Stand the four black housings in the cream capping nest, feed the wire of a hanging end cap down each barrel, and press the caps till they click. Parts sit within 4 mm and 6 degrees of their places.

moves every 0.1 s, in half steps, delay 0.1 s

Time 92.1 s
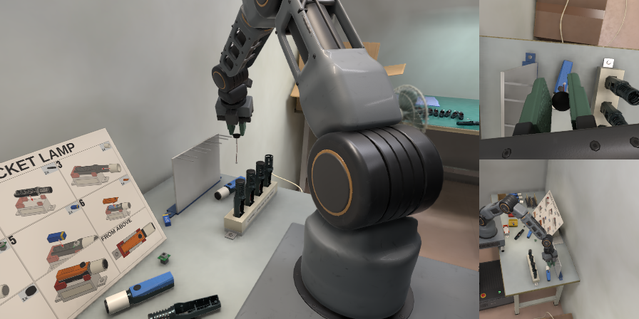C523 R498575473509590542598499479021e518485385

R563430468
R568444464
R565466467
R554484473
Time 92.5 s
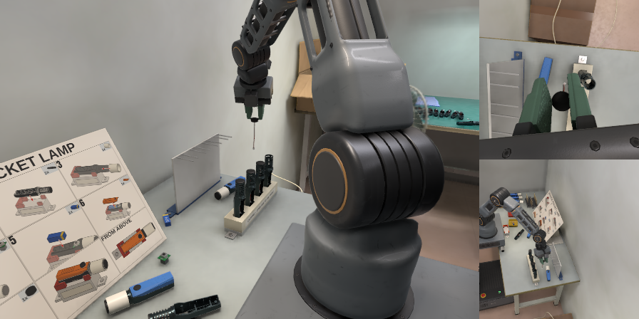C523 R512560466509590542598500479021e527473372

R536498482
R520502490
hold
R502502499
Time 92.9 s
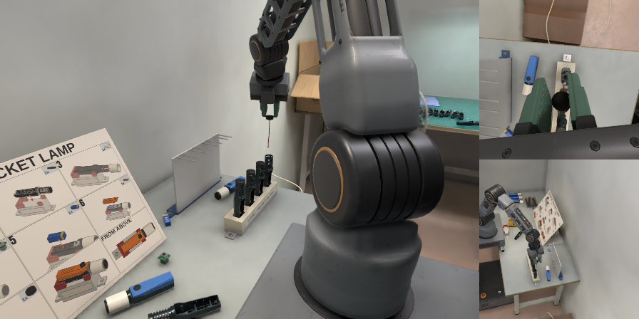C523 R519559462509591541598500479021e529472369

hold
hold
R500512500
R500528500
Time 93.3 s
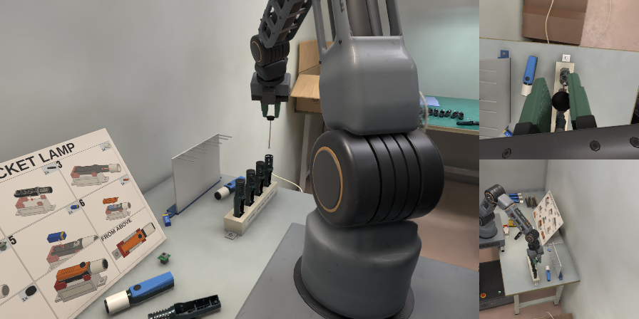C523 R519560462509591541598500479021e529472370

R500544500
R500552500
R499562498
R497566499
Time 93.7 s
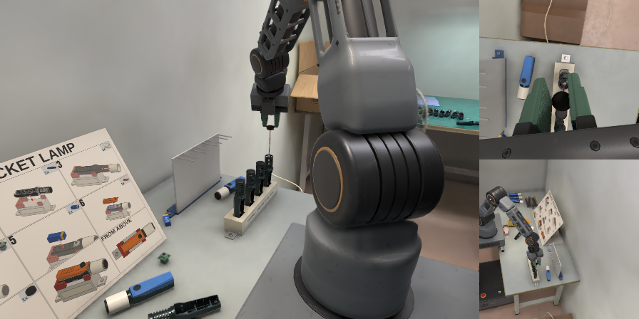C523 R520568462509591541598499479021e529474373

R497566499
R499556498
R499538498
R500524500
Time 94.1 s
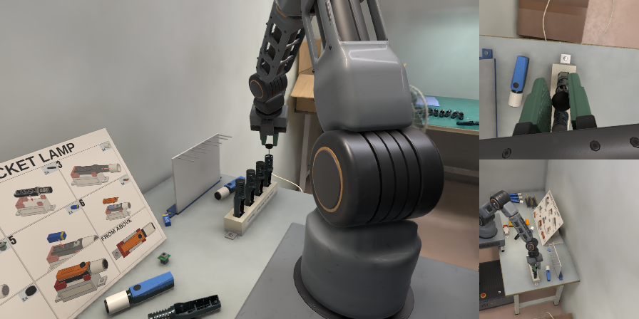C523 R519582462509591541598499479021e527479380

R500512500
hold
hold
hold
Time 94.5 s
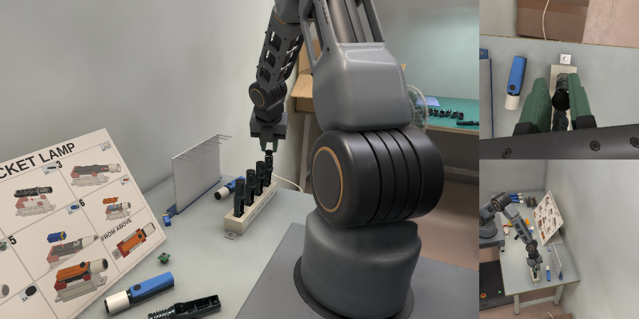C523 R519584462509591541598500479021e527480381

R500504500
R500510500
R500514500
R500512500
